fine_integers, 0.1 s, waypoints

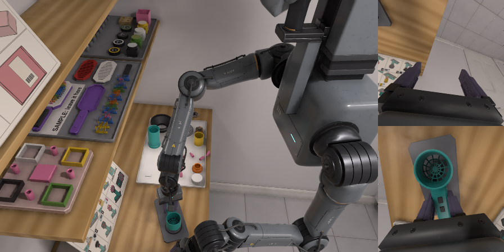R 466 -26 52, 0 0 -100, 98 18 0, 33. L 478 301 204, 47 6 -88, -2 100 6, 94. Base. Camera 515 698 1175, -11 -73 -67, -99 12 4
46575,-2639,5178,-20121,-24100,-29,3322,47838,30120,20380,-19,26450,858,9400,0,0,0

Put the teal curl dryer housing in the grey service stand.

46630,-2610,4655,-20317,-24017,-8,0,47843,30098,20365,-33,26551,824,9400,39,-49,-3
